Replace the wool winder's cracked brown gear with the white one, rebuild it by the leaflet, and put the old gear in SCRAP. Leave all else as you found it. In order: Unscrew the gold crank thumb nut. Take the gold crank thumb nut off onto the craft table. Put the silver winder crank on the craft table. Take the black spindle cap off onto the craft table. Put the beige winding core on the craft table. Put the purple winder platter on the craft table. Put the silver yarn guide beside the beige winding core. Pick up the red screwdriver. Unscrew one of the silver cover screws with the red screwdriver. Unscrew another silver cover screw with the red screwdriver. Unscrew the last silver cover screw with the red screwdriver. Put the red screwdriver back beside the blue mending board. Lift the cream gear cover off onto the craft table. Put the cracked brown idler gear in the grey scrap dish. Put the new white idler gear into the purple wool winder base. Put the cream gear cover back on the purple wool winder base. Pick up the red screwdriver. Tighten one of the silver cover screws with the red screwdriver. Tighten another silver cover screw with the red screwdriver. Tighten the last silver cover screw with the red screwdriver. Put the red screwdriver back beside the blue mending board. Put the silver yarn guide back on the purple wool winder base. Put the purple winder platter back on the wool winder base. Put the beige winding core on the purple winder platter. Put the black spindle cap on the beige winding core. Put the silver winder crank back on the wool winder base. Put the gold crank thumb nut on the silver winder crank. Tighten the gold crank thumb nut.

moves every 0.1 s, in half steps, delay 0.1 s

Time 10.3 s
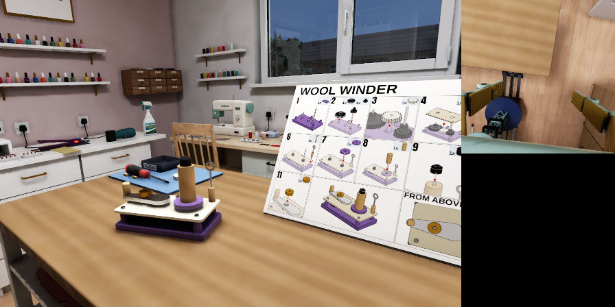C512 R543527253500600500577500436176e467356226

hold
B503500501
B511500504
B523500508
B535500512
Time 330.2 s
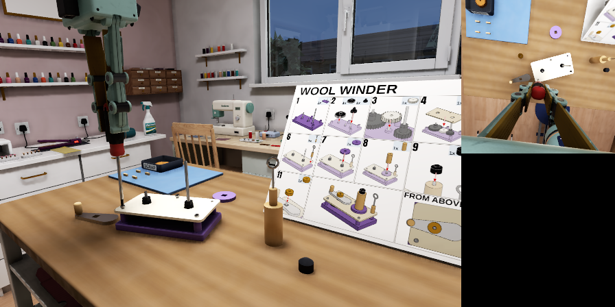C512 R444512388500600500570500429031e428335315

R502504500498584500500
R500504498500586500500
R500504496500586500500
R500504498500584500500
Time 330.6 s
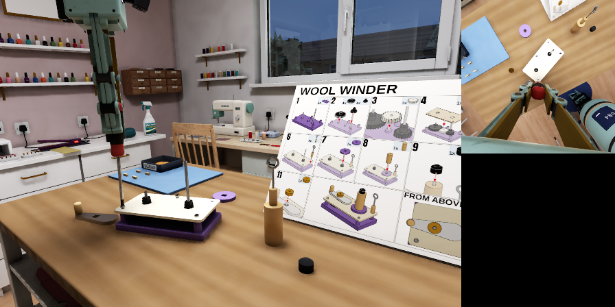C512 R444512387500600500516500401031e429335315

R502504498500584502500
R500504498500584502500
R500504498500584500500
R498504498500586500500
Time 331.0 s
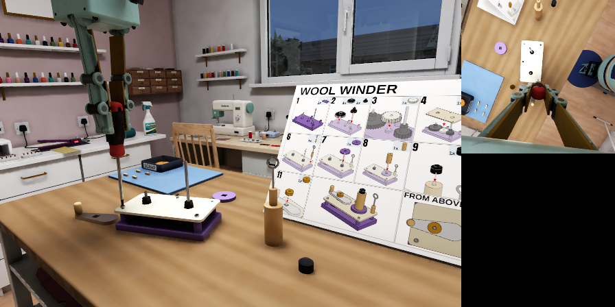C512 R445512387500600500455500411031e429335315

R500504498500586500500
R500504498500584502500
R498504498500584500500
R498504498500586500500
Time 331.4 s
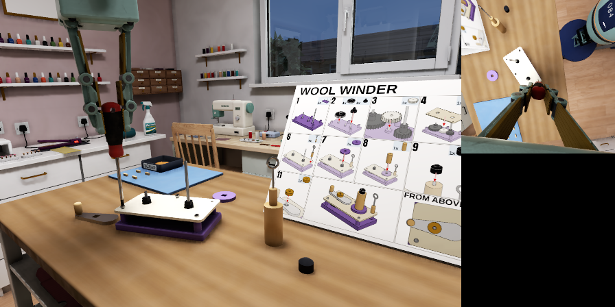C512 R444512387500600500411500454031e429335315

R498504498500578500500
R500504500500546502500
R500504500500516500500
hold
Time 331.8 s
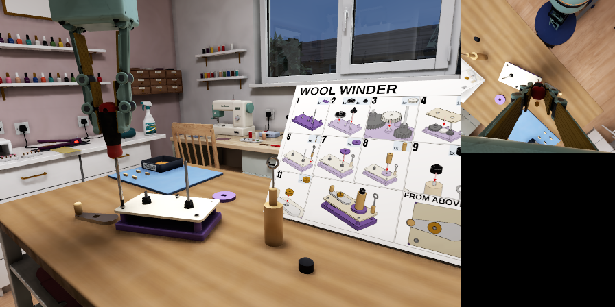C512 R444512386500600500400500503031e429335315

R500504500500500500500
hold
hold
R500500498
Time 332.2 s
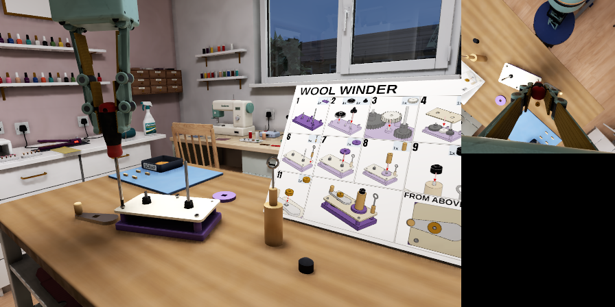C512 R444512386500600500400500504031e429335315

R500496500500494500500
R500496500500466500500
R500498500500436500500
R502500500500420500500
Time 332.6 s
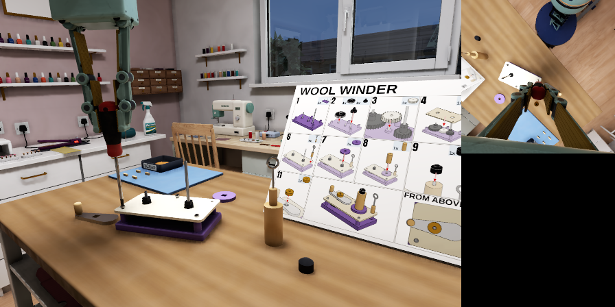C512 R444511386500600500400500494031e428335314

R502498502500418500500
R502500502500418500500
R502500502500420500500
R500500502500418500500
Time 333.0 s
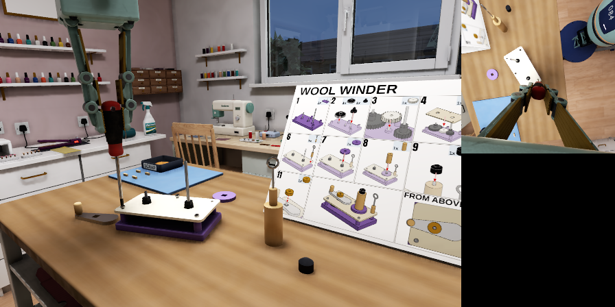C512 R444511387500600500421500439031e429335315

R500498502500418500500
R500500502500418500500
R500500502500418500500
R500500502500418500500
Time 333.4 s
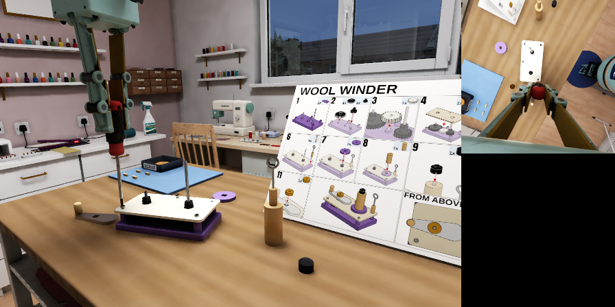C512 R445511387500600500470500404031e429335315

R500498502500420500500
R500500502500418500500
R498500502500418500500
R498500502500418500500
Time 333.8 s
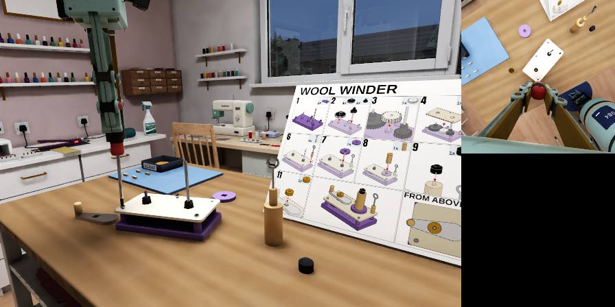C512 R445511387500600500530500405031e429335315

R498500500500418500500
R498500500500418500500
R498498500500418500500
R498500502498418500500
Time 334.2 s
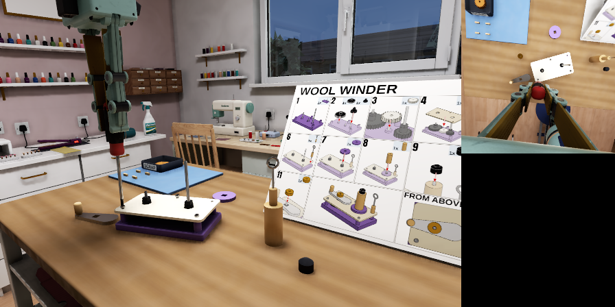C512 R444511388500600500580500439031e428335315

R498500502500418500500
R498500500500418500500
R498498498500418500500
R498500498500418500500
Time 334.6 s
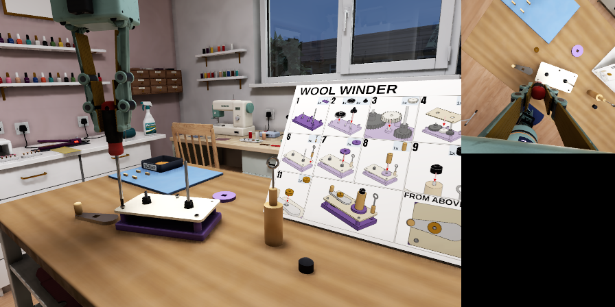C512 R444511388500600500600500496031e428335315

R498500498500418500500
R498500498500418500500
R498500500500418500500
R500500500500418500500
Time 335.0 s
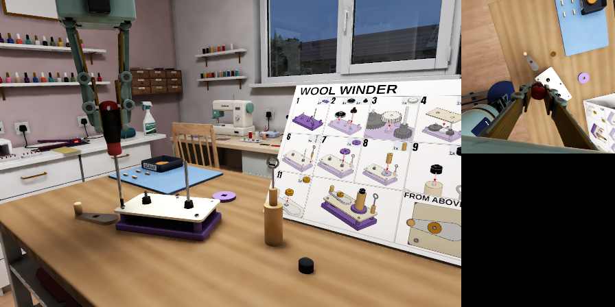C512 R443511387500600500584500554031e428335315

R500500498500418500500
R500500498500418500500
R500500498500418500500
R500500498500428500500
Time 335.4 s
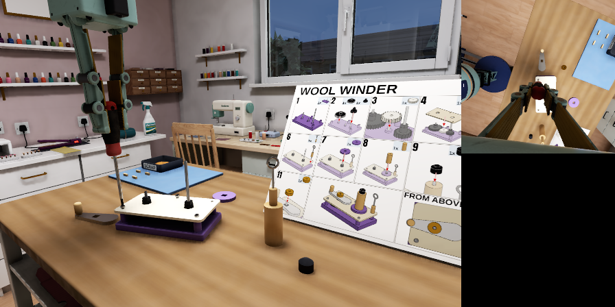C512 R443512387500600500538500593031e428335315

R500504498500458500500
R500506500500496500500
R500504500500538500500
R500504502500570500500
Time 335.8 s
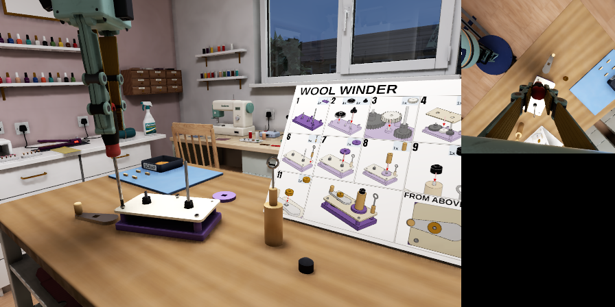C512 R443512387500600500507500600031e428335315

R500504502500582500500
R500504502500584500500
R500504502500584500500
R500504500500584500500
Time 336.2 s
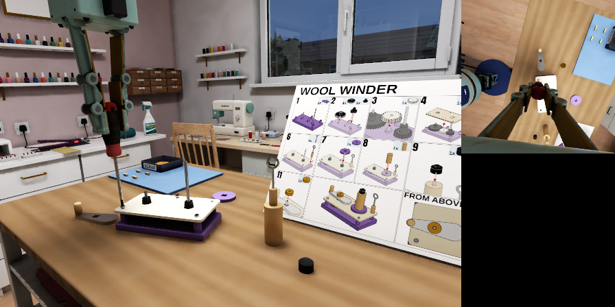C512 R443512387500600500558500582031e428335315

R502504502500584500500
R502504500500584500500
R502504500500584500500
R502504500500584500500
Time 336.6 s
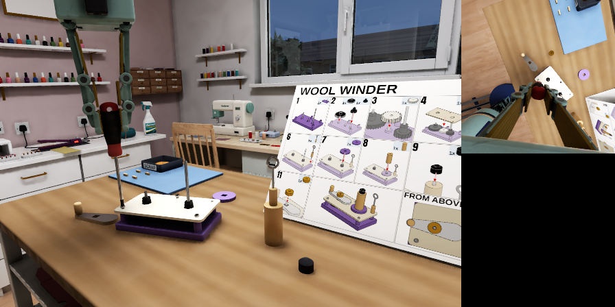C512 R443512388500600500594500533031e428335316

R502504500500584500500
R502504500498584502500
R502504500500584500500
R502504500500584500500
